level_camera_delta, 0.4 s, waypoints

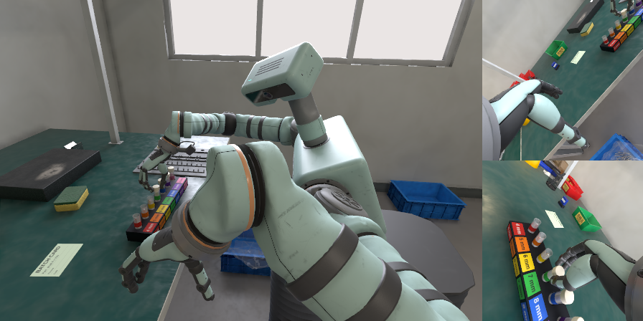R -248 417 664, 1 100 -5, -89 -2 -46, 17, tips 12 23 105, 19 53 105, 5 54 105. L -87 301 235, 0 100 0, 98 0 -20, 81, tips 13 10 103, 18 -89 104, 3 -90 105. Base. Camera 494, 1 44 90, 100 -1 0

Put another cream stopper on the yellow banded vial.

R500501500500500500508t501496500i500505500m500505500 B500500500
